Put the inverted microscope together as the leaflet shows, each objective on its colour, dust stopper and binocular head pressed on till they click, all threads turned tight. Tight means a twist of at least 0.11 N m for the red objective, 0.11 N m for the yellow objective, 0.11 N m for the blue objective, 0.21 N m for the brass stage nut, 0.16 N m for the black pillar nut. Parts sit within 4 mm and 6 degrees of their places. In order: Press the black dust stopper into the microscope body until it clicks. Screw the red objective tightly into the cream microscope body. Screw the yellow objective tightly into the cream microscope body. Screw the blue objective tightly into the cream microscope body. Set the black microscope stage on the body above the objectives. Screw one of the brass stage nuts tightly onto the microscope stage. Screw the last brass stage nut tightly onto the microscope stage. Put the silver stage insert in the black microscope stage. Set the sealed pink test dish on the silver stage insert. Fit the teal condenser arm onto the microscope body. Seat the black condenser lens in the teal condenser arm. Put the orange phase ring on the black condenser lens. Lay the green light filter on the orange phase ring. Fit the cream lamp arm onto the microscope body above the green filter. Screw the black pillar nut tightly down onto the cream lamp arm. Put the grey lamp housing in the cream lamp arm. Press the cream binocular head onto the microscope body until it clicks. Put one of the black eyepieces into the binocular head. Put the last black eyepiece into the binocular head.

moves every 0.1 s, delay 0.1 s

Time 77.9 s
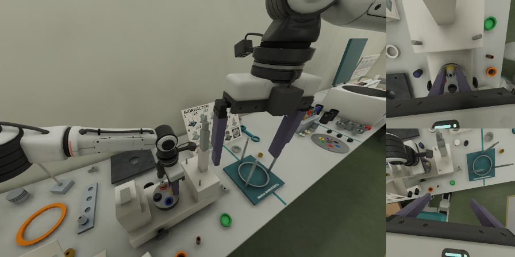C536 R528554297500600500599500516128e600500282 L479625319501600500561500420031e415537284 E491535

L500500500500447500500
L500499500500447500500
L500500499500448500500
L500501499500448500500e503496501
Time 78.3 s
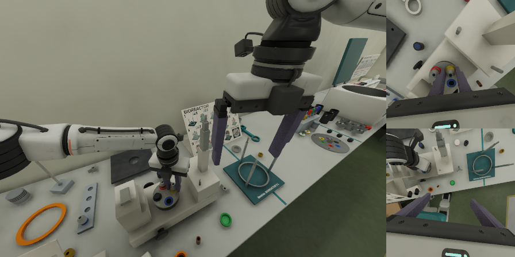C536 R528554297500600500599500516128e600499282 L479625319500600501599500489031e415535284 E491535

L500500500500448500500
L500500501500448500500
L500500500500448499500e500499500
L500500500500448499500
